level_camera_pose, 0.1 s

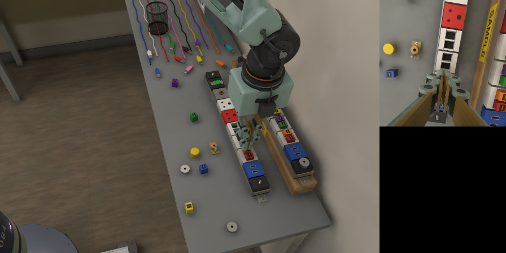R 161 743 540, 0 100 0, 96 0 26, 0. Base. Camera 817, 1 78 62, 100 -1 0
R540686385500600500596500526000 B500500500

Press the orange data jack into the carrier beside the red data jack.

R531685393500600500594500533027
